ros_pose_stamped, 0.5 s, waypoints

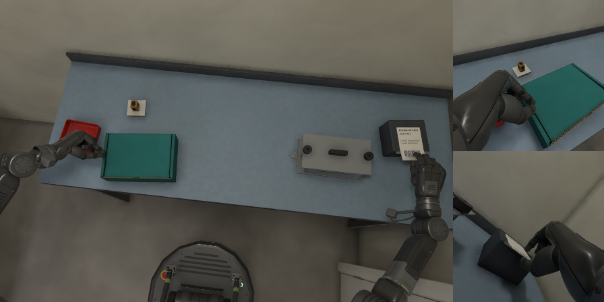R 597 -657 88, 77 -8 -63, 63 7 77, 4, tips 15 33 124, 15 62 126, 6 43 75, -10 41 66, -21 39 59. L 500 333 108, -6 -58 -81, -99 11 0, 0, tips 14 -38 123, 19 -49 125, 7 -44 68, -10 -42 61, -21 -40 55. Base. Camera 285 -94 1050, 27 3 -96, 12 -99 0
right_pose: {position: {x: 0.5967, y: -0.6568, z: 0.0875}, orientation: {x: 0.627, y: 0.649, z: 0.265, w: 0.340}}
right_gripper: {position: 0.0045}
right_thumb: {thumb_x: 0.0147, thumb_y: 0.0332, thumb_z: 0.1240}
right_index: {index_x: 0.0152, index_y: 0.0625, index_z: 0.1256}
right_middle: {middle_x: 0.0062, middle_y: 0.0430, middle_z: 0.0746}
right_ring: {ring_x: -0.0097, ring_y: 0.0407, ring_z: 0.0657}
right_little: {little_x: -0.0215, little_y: 0.0391, little_z: 0.0593}
left_pose: {position: {x: 0.4999, y: 0.3327, z: 0.1081}, orientation: {x: 0.635, y: -0.708, z: 0.207, w: 0.229}}
left_gripper: {position: 0.0000}
left_thumb: {thumb_x: 0.0144, thumb_y: -0.0377, thumb_z: 0.1234}
left_index: {index_x: 0.0186, index_y: -0.0488, index_z: 0.1249}
left_middle: {middle_x: 0.0065, middle_y: -0.0438, middle_z: 0.0685}
left_ring: {ring_x: -0.0099, ring_y: -0.0415, ring_z: 0.0610}
left_little: {little_x: -0.0211, little_y: -0.0405, little_z: 0.0553}
base: {forward: 0.0000, left: 0.0000, turn_left: 0.000}

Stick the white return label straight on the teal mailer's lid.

right_pose: {position: {x: 0.5970, y: -0.6568, z: 0.0928}, orientation: {x: 0.627, y: 0.649, z: 0.265, w: 0.340}}
right_gripper: {position: 0.0000}
right_thumb: {thumb_x: 0.0147, thumb_y: 0.0374, thumb_z: 0.1242}
right_index: {index_x: 0.0157, index_y: 0.0541, index_z: 0.1253}
right_middle: {middle_x: 0.0061, middle_y: 0.0431, middle_z: 0.0748}
right_little: {little_x: -0.0213, little_y: 0.0383, little_z: 0.0580}
left_pose: {position: {x: 0.4999, y: 0.3328, z: 0.1083}, orientation: {x: 0.635, y: -0.708, z: 0.208, w: 0.229}}
left_thumb: {thumb_x: 0.0144, thumb_y: -0.0417, thumb_z: 0.1221}
left_index: {index_x: 0.0180, index_y: -0.0506, index_z: 0.1248}
left_middle: {middle_x: 0.0065, middle_y: -0.0438, middle_z: 0.0684}
left_ring: {ring_x: -0.0099, ring_y: -0.0416, ring_z: 0.0608}
left_little: {little_x: -0.0215, little_y: -0.0405, little_z: 0.0557}
base: {forward: -0.0007, left: 0.0007, turn_left: 0.000}
